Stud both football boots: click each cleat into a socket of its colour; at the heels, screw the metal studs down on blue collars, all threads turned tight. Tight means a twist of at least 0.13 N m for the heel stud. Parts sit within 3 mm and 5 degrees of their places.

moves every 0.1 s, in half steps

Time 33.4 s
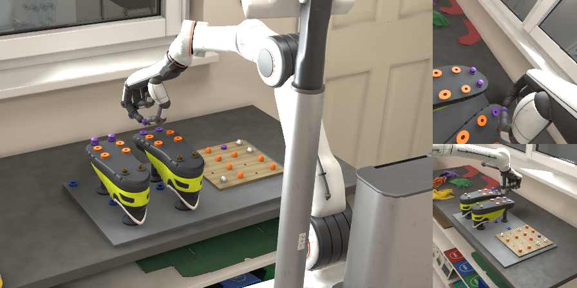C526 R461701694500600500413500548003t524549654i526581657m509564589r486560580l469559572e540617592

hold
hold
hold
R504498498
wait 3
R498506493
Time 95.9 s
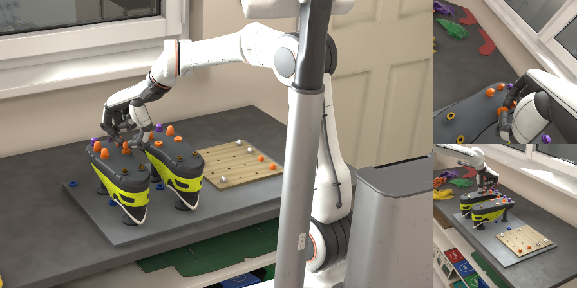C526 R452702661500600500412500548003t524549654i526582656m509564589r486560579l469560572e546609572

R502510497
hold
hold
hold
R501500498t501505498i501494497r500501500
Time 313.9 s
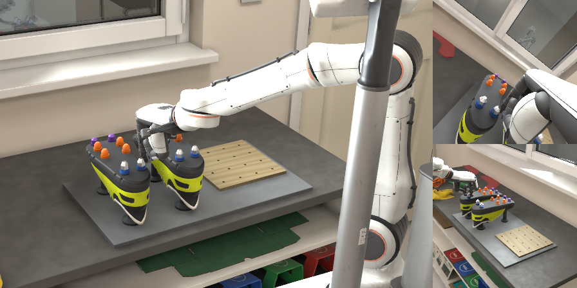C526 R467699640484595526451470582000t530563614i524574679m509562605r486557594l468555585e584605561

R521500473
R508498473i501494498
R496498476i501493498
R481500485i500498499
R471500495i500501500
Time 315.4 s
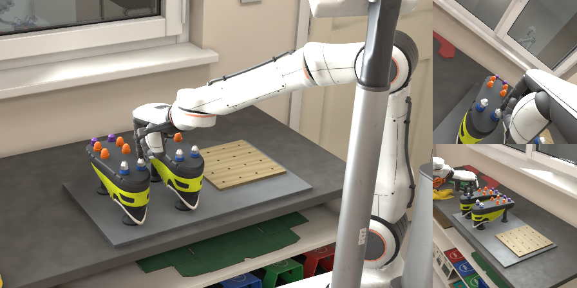C526 R465699640484595526451470582000t530563614i524574679m509562605r486557594l468555585e582605561

R532500479i500494498
R521500473i501493498
R507498472
R496498476i501495498
R483498486i500499500
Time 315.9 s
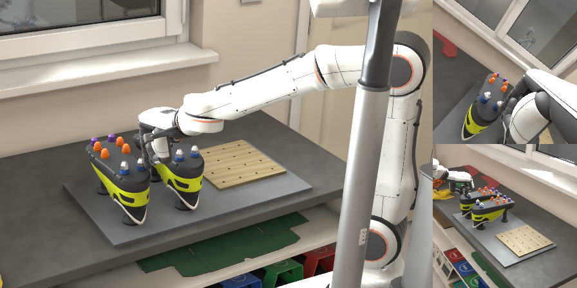C526 R468699634484595526451470582000t530563614i525565676m509562605r486557594l468555585e587605559

R471500498i500502501
R465500503i500499500
R467500507i499504502
R472498516i499507503
R482498526i499508503
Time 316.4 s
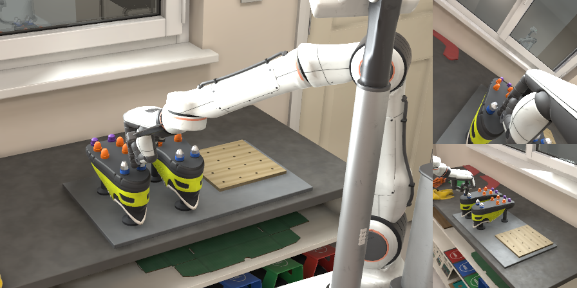C526 R459699636485596525451471582000t530563614i525565676m509562605r486557594l468555585e580606562

R496498528i499508502
R507498523i499504501
R522498514i500499500
R534498509i501495499
R534498509i500497499
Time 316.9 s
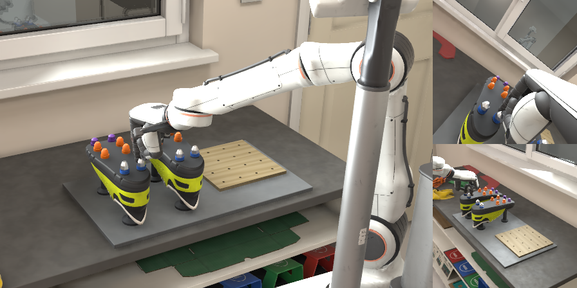C526 R463699641484595525451470582000t530563614i524571678m509562605r486557594l468555585e580606562

R526498512
R514500508i500497499
R506498502
hold
hold
R509498489i500501500
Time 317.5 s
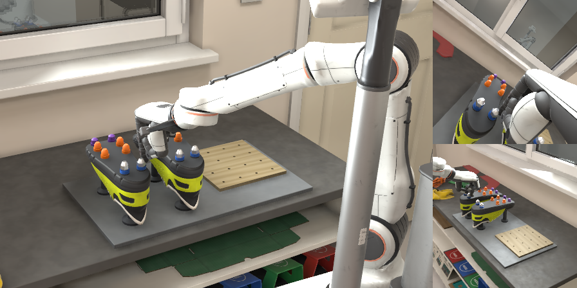C526 R466699642485595525451470582000t530563614i525567676m509562605r486557594l468555585e582605561

R516498477
R518498471i500501500
R516498469i500502501
R507498472i499503501
R496498479i499503501
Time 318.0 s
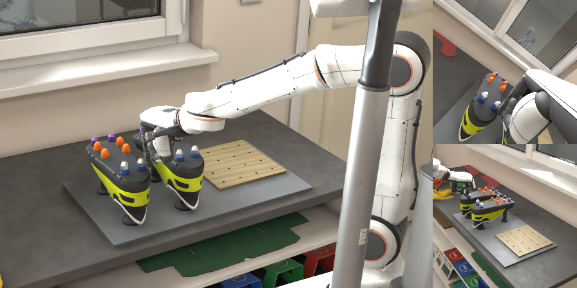C526 R469699636484595526451470582000t530563614i525567677m509562605r486557594l468555585e587605559

R481500488i500501500
R472500496
R466500501
R467500507i499503501
R472498516i499503501
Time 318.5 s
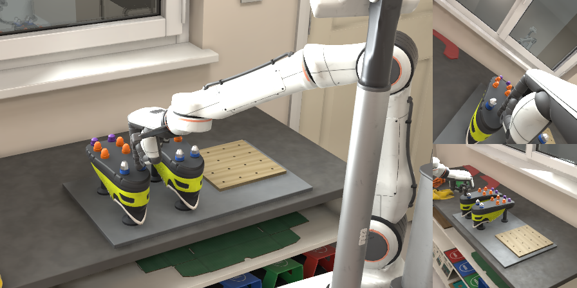C526 R461699634485596525451470582000t530562614i525563675m509562605r486557594l468555585e581605561

R482498526i499504501
R495498529i499505502
R509498525
R523498516
R532498507
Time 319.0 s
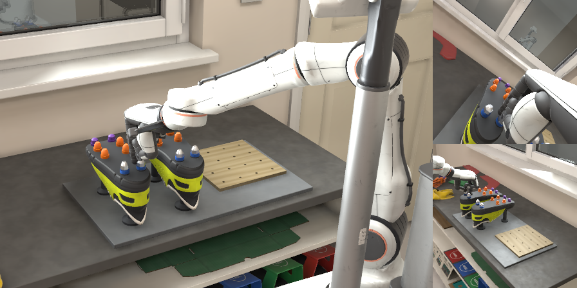C526 R461699640485596525450471582000t530563614i524568677m509562605r486557594l468555585e579606563

R526498502
hold
Ri501497499
Ri501496499
R504496498i501495499
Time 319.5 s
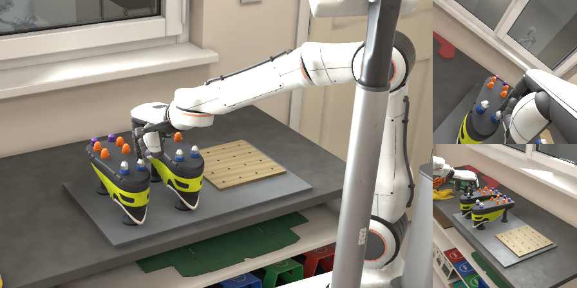C526 R463699641485595526451470582000t530563614i524571678m509562605r486557594l468555585e581606562

R505484496
R502470497i500494498
R492462491
R479470484i500496499
R469494481i500501500
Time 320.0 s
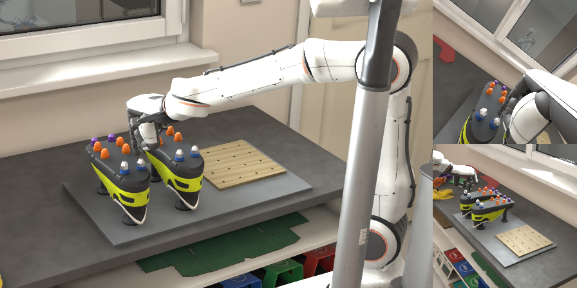C526 R460692639485595526451470582000t530563614i525565676m509562605r486557594l468555585e582605561

R468520483
R480532490i499503501
R495528496i500500501
R503516500
Ri500499500
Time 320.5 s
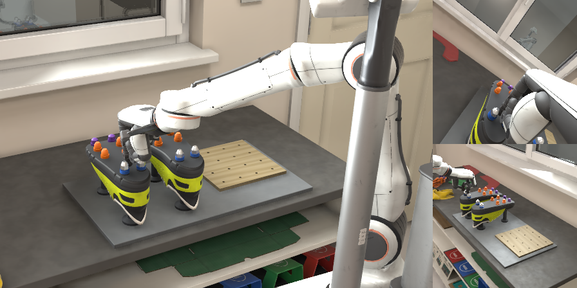C526 R456699637485595526451470582000t530563614i525566676m509562605r486557594l468555585e576606563

hold
Ri499503501
R504498498
R510498487i500501500
R514496475
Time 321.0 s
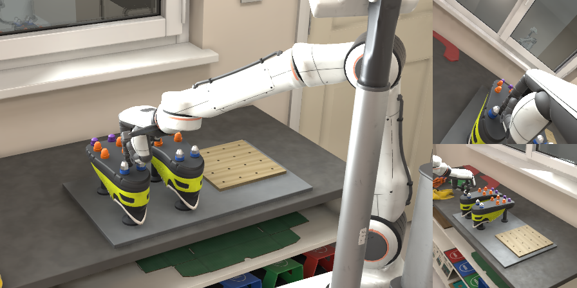C526 R457699635485595526451470582000t530563614i524569677m509562605r486557594l468555585e577606563

R517496472500498500500
R517498472i501494498
R508498473i501492498
R496498476i501493498
R481498488i500501500
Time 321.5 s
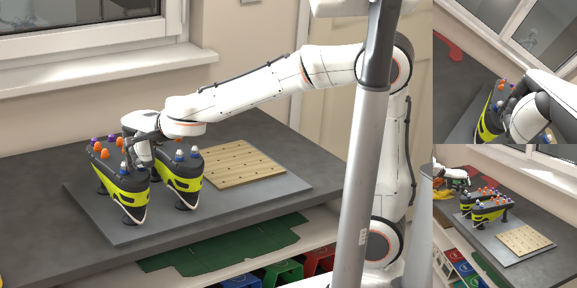C526 R458698629484595526450470581000t530563614i525565676m509562605r486557594l468555585e581605561

R472498496
R468500503
R467500507i499503501
R471498518i499507503
R482498526i499507503
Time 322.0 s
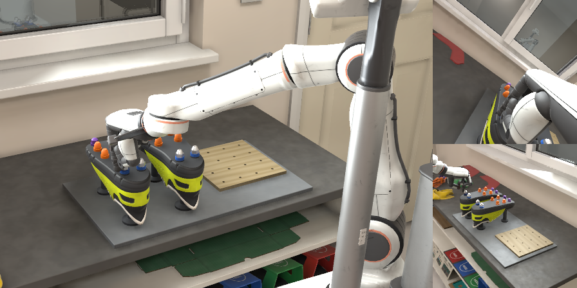C526 R450699630485596525450471581000t530562614i525566676m509562605r486557594l468555585e573607563

R496498528i499506502
R507498523i500502501
R523498513i500499500
R535498507i500499500
R540498498i500498499
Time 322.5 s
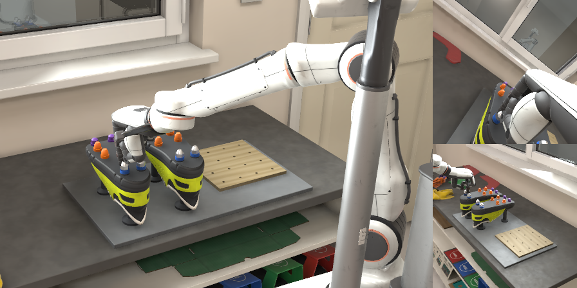C526 R454699635484595525450470581000t530563614i524573678m509562605r486557594l468555585e575606563

R539500490i500496499
R532498479i500496499
R521498473i502490497
R507498472i501494498
R496498476i501494498
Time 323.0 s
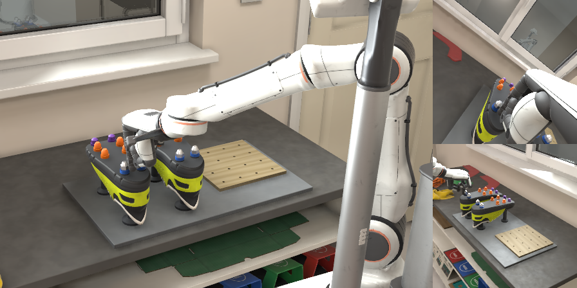C526 R459699629484595526450470581000t530563614i525566676m509562605r486557594l468555585e581605561

R483498486i500501500
R472500496i500502501
R468500503
R467498507i499503501
R471498518
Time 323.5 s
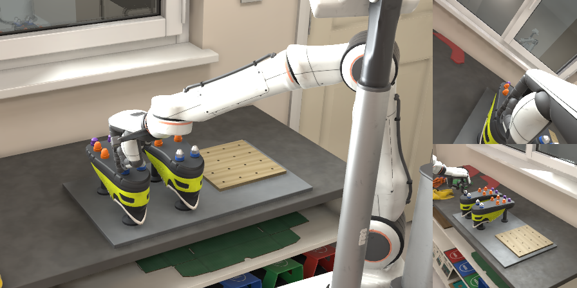C526 R451699629485596525450471581000t530562614i525564676m509562605r486557594l468555585e575606562

R482498526i499505502
R496498528i499505502
R509498525i499505502
R522498514i500501500
R533498506
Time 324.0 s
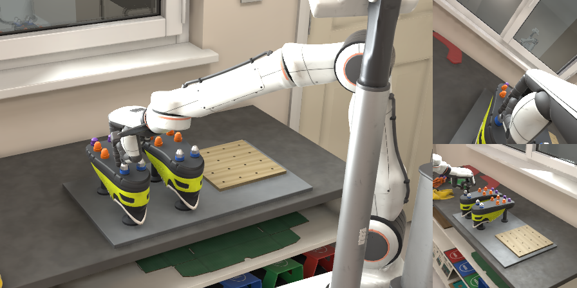C526 R452699635485596525450471581000t530563614i524571678m509562605r486557594l468555585e573607564

R540498498i500498499
R539498490i501496499
R530498481i501493498
R521498473i501492498
R507498472i501495498
